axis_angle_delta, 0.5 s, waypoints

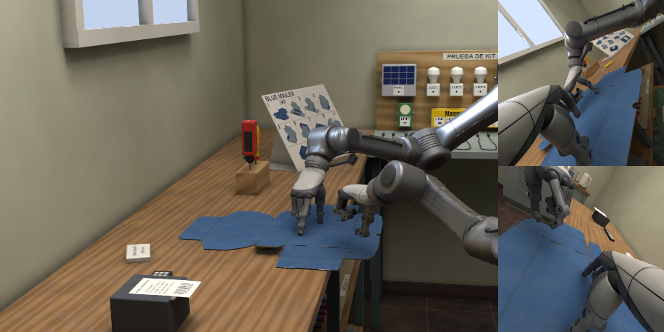R 675 -12 15, -1 3 -100, 37 93 2, 71, tips 9 -11 132, 17 105 136, 6 47 81, -11 44 71. L 564 109 53, 29 -26 -92, -66 64 -39, 24, tips 15 -23 122, 17 -79 124, 7 -47 80, -11 -43 71. Base. Camera 423 1776 566, 22 -95 -21, -98 -22 -3

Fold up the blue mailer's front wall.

right position: -0.3 0.0 -1.4; rotation: -0.32 0.49 0.81 1.5; gripper: 5.6; thumb: 0.1 0.6 0.1; index: 0.4 -0.6 0.2; middle: 0.0 0.0 0.0; ring: 0.0 0.0 0.1
left position: -6.8 -3.4 -2.5; rotation: -0.29 -0.22 0.93 5.6; gripper: 2.4; thumb: 0.0 0.0 0.0; index: 0.0 0.0 0.0; middle: 0.1 0.0 0.0; ring: 0.0 0.0 0.0
base: 0.0 0.0 0.0
